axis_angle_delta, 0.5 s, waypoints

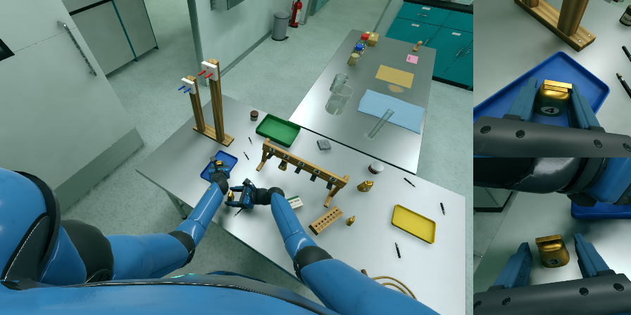R 482 130 28, 6 84 -53, 100 -7 0, 64. L 639 230 31, 80 27 -53, 33 -94 2, 45. Base. Camera 101 16 900, 56 13 -82, 22 -98 0

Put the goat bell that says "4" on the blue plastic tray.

right position: 0.1 0.8 -0.6; rotation: -0.32 -0.44 -0.84 0.1
left position: 0.0 0.0 0.0; rotation: 0.21 -0.98 -0.03 0.2; gripper: 3.5
base: 0.0 0.0 0.0
